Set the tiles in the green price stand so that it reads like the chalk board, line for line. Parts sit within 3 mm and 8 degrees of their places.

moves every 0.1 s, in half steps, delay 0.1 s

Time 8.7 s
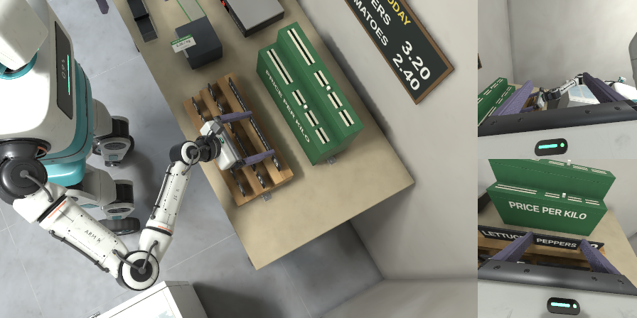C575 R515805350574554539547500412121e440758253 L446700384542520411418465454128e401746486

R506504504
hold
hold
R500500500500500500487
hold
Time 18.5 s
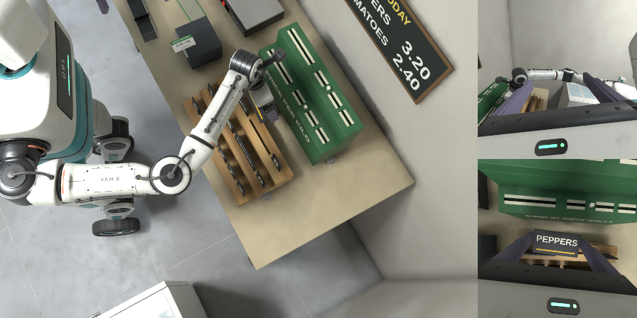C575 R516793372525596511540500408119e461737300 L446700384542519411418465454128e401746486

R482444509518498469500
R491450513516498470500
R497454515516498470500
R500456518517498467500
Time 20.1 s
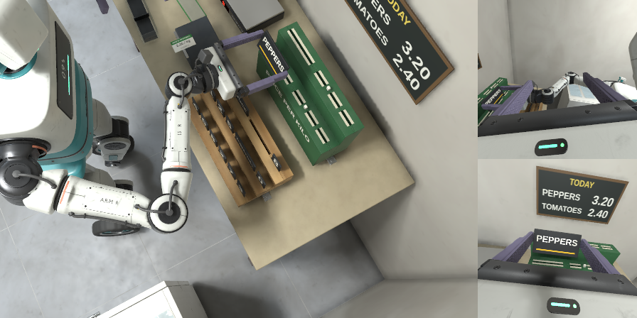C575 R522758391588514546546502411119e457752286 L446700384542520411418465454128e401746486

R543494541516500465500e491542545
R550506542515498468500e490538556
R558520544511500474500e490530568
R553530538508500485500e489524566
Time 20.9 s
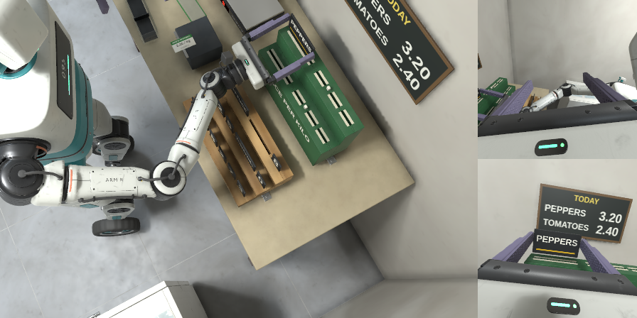C575 R540764405587482546547500412119e453763306 L446700384542520411418465454128e401746486

hold
hold
hold
R502500499
R504504498
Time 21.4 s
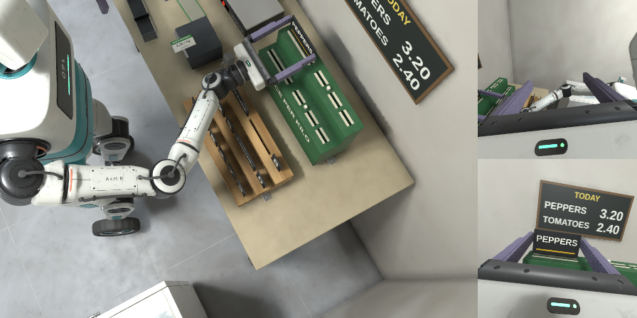C575 R541766405587482546547500411119e453763307 L446700384542520411418465454128e401746486

R502508499498500501500
R500510500
R499510498
R500512500
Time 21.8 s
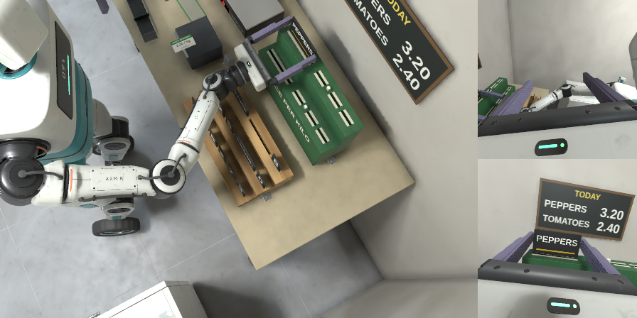C575 R541768405587483546547500411119e453764307 L446700384542520411418465454128e401746486

R502512499
R500510500
R498510501
R500510500
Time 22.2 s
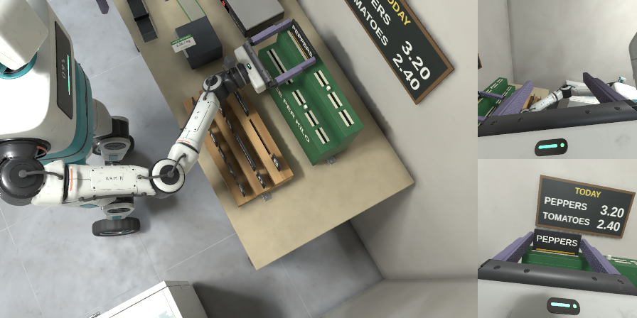C575 R541770405587483546547500411119e452765308 L446700384542520411418465454128e401746486

R500510500
R500508500
hold
hold
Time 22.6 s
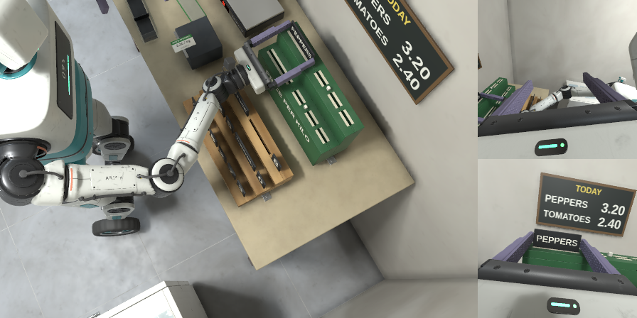C575 R541772405587483546546500411119e452766308 L446700384542520411418465454128e401746486

hold
R500500500500500500510
R502500499500500500504
R493502495
R478504488
R466508481
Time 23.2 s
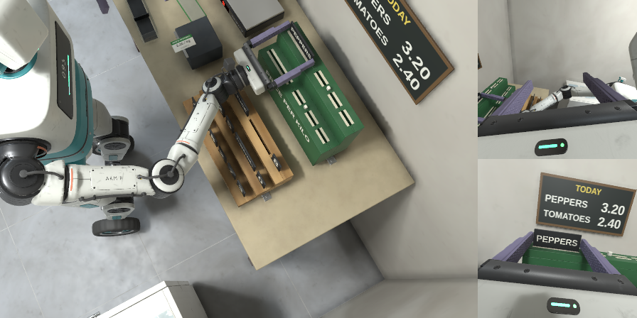C575 R540772405587482546547500412120e452766307 L446700384542519411418465454128e401746487

R457510477
R471504483
R491502496
hold
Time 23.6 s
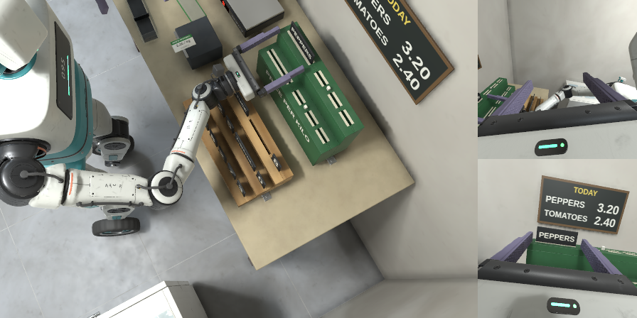C575 R534774401587483546546500411123e451768301 L446700384542520411418465454128e401746486

hold
hold
hold
hold
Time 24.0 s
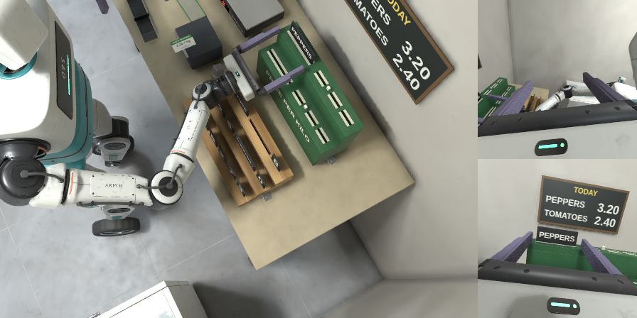C575 R534774401587483546546500411123e451768301 L446700384542520411418465454128e401746486

R485500488501500502500
R468498472499500503500
R459500451496500509500
R456502439492500515500e501486419
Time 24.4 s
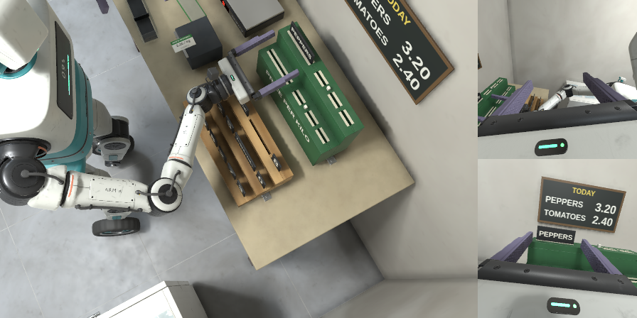C575 R529774397588485546547500411123e450769297 L446700384542519411418465454128e401746486

R451506426489500519500e499476409
R449512416488500524500e491470403
R449518412485500528500e487464403
R450520411483500529500e485456409
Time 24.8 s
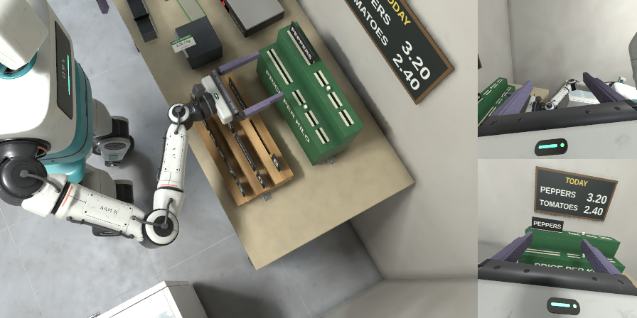C575 R517776377588507547547500412123e449763272 L446700384542519411418465454128e401746486

R451524413484500530500
R455528415484500530500
R456534417482500531500
R458538416482500531500
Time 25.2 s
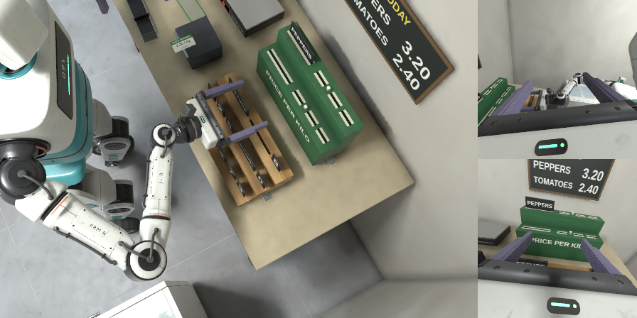C575 R506782359583532545547500412123e443753254 L446700384542519411418465454128e401746486

R458546416482500531500
R458552418484502530500
R466558428488502524500
R476562440491500518500
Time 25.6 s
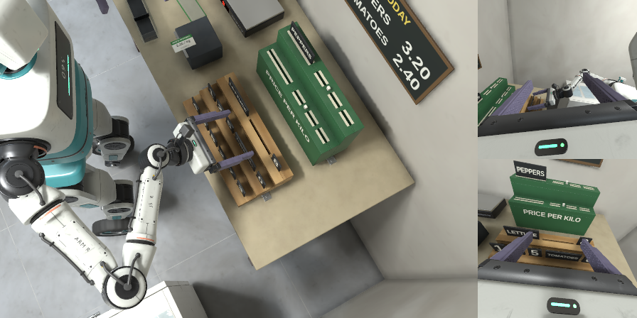C575 R497793341575554539547500412123e434745242 L446700384542519411418465454128e401746486

R489558461
R503548480
R508534494
R507518501
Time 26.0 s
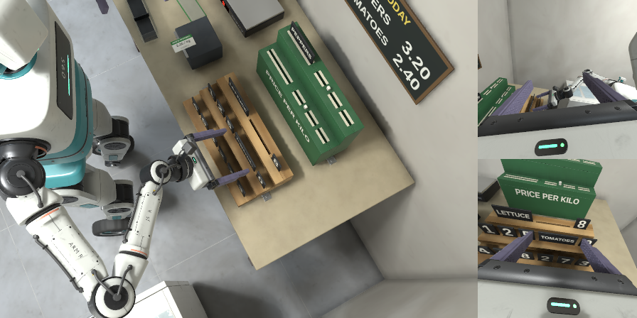C575 R496803336572557539547500412123e430747239 L446700384542520411418465454128e401746486

R505506502
R503502501
hold
hold
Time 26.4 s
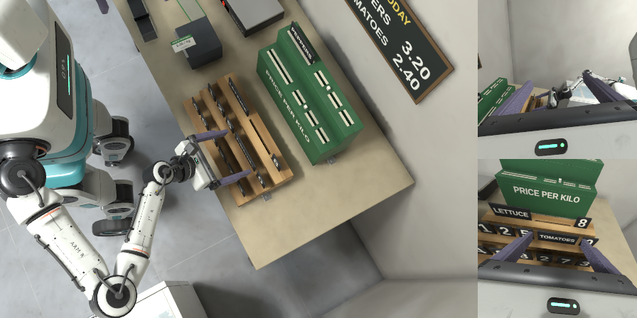C575 R497805336572557539547500412123e431748239 L446700384542520411418465454128e401746486

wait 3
R503502501498500501500
R508506503
R511506504
R508506503
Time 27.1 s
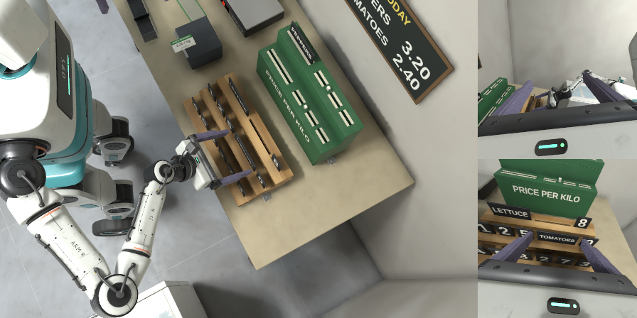C575 R498805336572558538547500412123e432748240 L446700384542520411418465454128e401746486

R508506503
R508506503501502502500
R509506504
R509506504500500500500
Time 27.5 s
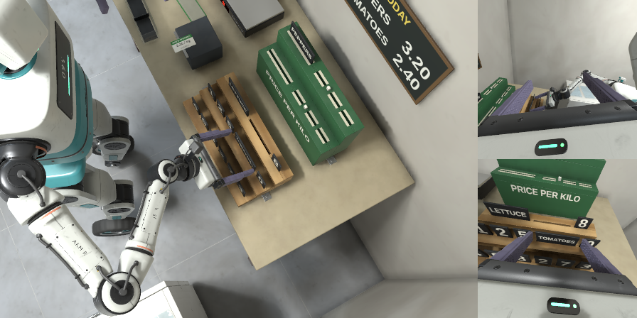C575 R500807337572559538546500411123e433749241 L446700384542520411418465454128e401746486

R509506504
R506506504
R506508504
R509508504
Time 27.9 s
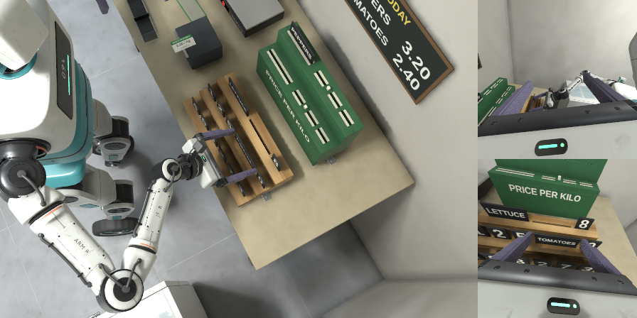C575 R502808338572558538547500411123e434750243 L446700384542520411418465454128e401746486

R509506504
R507506505
R508506503
R508506503
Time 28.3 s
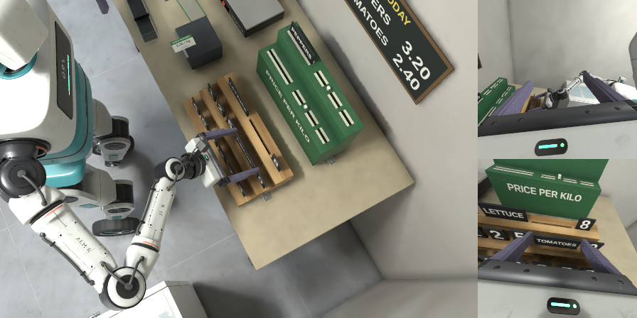C575 R504810339572558538547500411123e435750244 L446700384542520411418465454128e401746486

R506504504
hold
hold
hold
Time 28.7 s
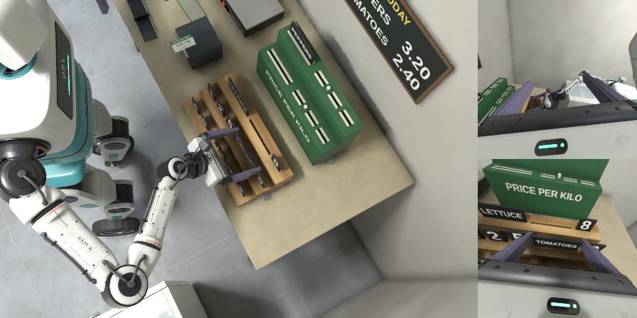C575 R505810339572558538546500411123e436751245 L446700384542520411418465454128e401746486

R500500500500500500485
hold
hold
hold
hold
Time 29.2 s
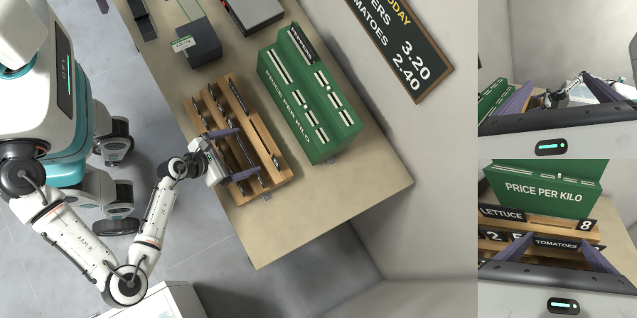C575 R505810339572558538546500411119e436751245 L446700384542520411418465454128e401746486

hold
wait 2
R500486500
R500470500
R500450500
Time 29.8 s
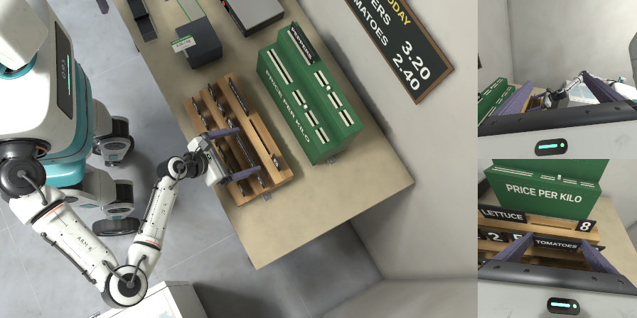C575 R505807339572558538547500411119e436749244 L446700384542520411418465454128e401746486

R502432504
R507414514
R513406529e529452517
R518414554
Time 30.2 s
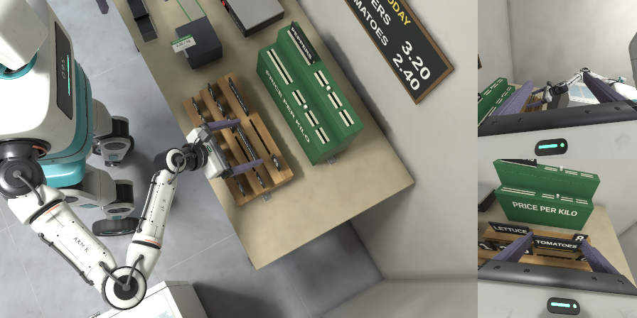C575 R506789343572558538547500411119e439741245 L446700384542520411418465454128e401746486

R525432575
R526452592
R528468600
R529482602501500497500
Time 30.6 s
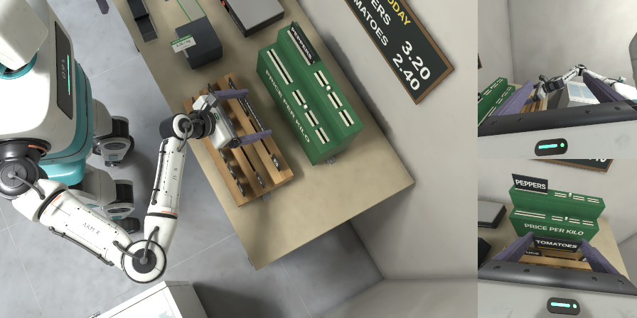C575 R512778362572559537546500411119e452736262 L446700384542520411418465454128e401746486

R532490603
R535494604
R538498602
R540504592
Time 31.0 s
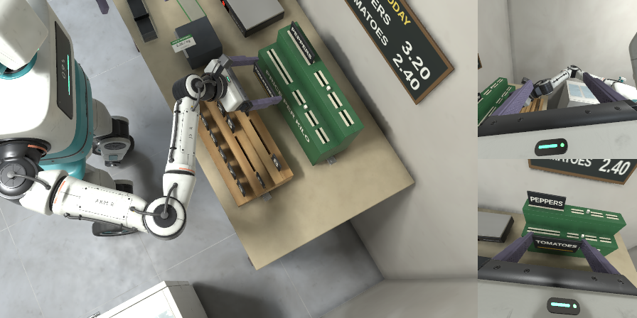C575 R519777382572559537546500411119e459736279 L446700384542520411418465454128e401746486

R542508579
R541512560
R535516538
R522518518
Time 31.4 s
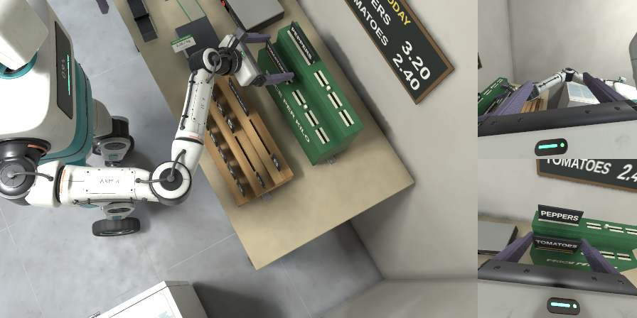C575 R527779398572558537546500411119e461737298 L446700384542520411418465454128e401746487

R511514504
R504508498
hold
hold
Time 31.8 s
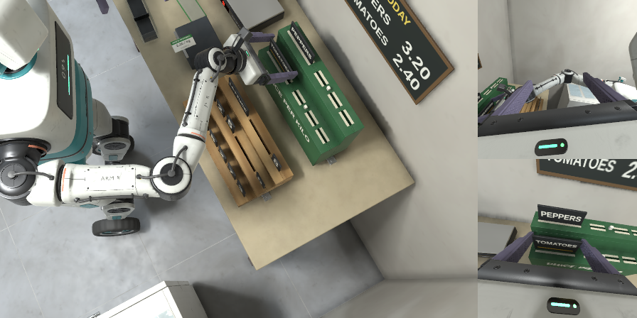C575 R530781399572558538546500411119e461739301 L446700384542520411418465454128e401746486

hold
R500502500
R502506499
R504510498
R501510497
R499510498
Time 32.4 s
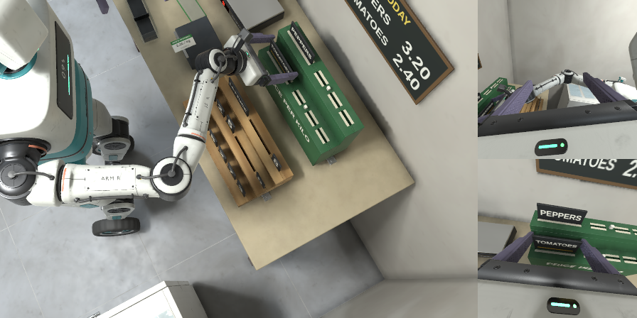C575 R530783399572558538547500411119e460740301 L446700384542520411418465454128e401746486

R500512500
R500512500
R500510500
R500510500
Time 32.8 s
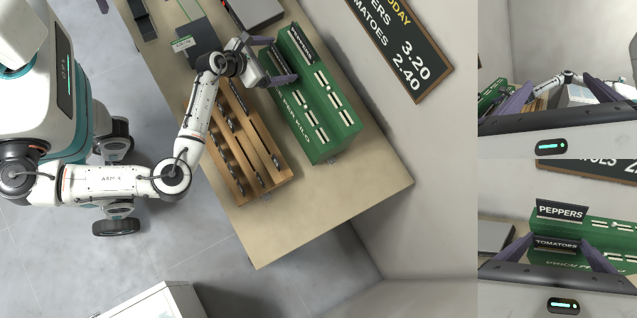C575 R530785399572558538546500411119e460741301 L446700384542520411418465454128e401746486

R500510500
R500512500
R500508500
hold
